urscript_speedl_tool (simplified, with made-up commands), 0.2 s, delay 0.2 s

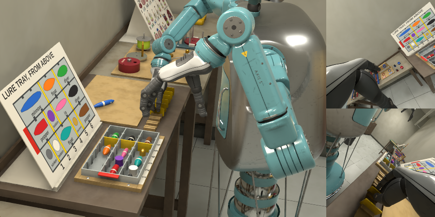R 25 862 1714, -2 100 -8, -22 -9 -97, 8, tips 15 36 123, 21 58 125, 4 59 125. L 50 511 1007, 0 100 0, 100 0 -1, 96, tips 15 12 123, 21 -106 124, 4 -106 125. Base. Camera 900, 2 45 89, 100 -5 0

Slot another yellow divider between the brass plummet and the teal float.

right: speedl(in_tool([0.000, 0.000, 0.000, 0.00, 0.00, 0.00]), a=5)
right: rq_move(252)
right: set_thumb([0.000, 0.000, 0.000])
right: set_index([0.003, -0.010, -0.002])
right: set_middle([0.000, -0.013, -0.004])
left: speedl(in_tool([0.000, 0.000, 0.000, 0.00, 0.00, 0.00]), a=5)
left: rq_move(0)
left: set_thumb([0.000, 0.000, 0.000])
left: set_index([0.000, 0.000, 0.000])
left: set_middle([0.000, 0.000, 0.000])
set_base([0.000, 0.000, 0.00])
